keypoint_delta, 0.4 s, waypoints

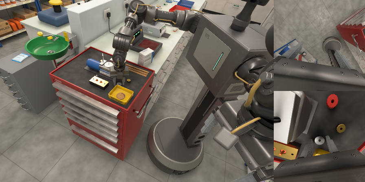R -48 673 711, 0 100 0, 98 0 18, 44. L 220 320 136, 0 100 0, -21 0 98, 110. Camera 1576, 7 72 69, 100 -10 0

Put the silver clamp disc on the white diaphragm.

R500500500543501509457500493 L500500500
